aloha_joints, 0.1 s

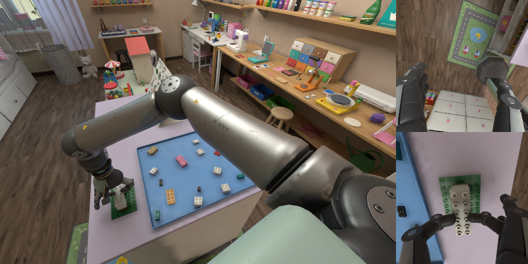R joints 96 -6 -117 73 -64 13 89, 536 68 61, 1 1 -100, 15 99 1, 18, tips 0 -19 126, 23 78 145, 0 17 128, -23 78 145. L joints -7 139 -12 100 -57 44 -159, 420 557 331, 0 0 -100, 0 -100 0, 126, tips 0 76 145, 23 -74 147, 0 -74 147, -23 -74 147. Torso joints 722. Base. Head -32 43. Camera 121 -41 674, 62 -38 -69, -52 -85 0
[-0.130, 2.426, -0.218, 1.737, -1.003, 0.767, -2.781, 1.00, 0.000, 0.076, 0.145, 0.023, -0.074, 0.147, 0.000, -0.074, 0.147, -0.023, -0.074, 0.147, 1.672, -0.096, -2.040, 1.270, -1.124, 0.226, 1.551, 0.14, 0.000, -0.019, 0.126, 0.023, 0.078, 0.145, 0.000, 0.017, 0.128, -0.023, 0.078, 0.145, 0.722, 0.000, 0.000, 0.000, -0.550, 0.759]

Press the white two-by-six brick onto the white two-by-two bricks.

[-0.137, 2.428, -0.215, 1.730, -1.003, 0.772, -2.783, 1.00, 0.000, 0.076, 0.145, 0.023, -0.074, 0.147, 0.000, -0.074, 0.147, -0.023, -0.074, 0.147, 1.658, -0.103, -2.050, 1.257, -1.118, 0.226, 1.546, 0.02, 0.000, -0.013, 0.126, 0.023, 0.078, 0.145, 0.000, 0.006, 0.126, -0.023, 0.078, 0.145, 0.721, 0.000, 0.000, 0.000, -0.549, 0.759]
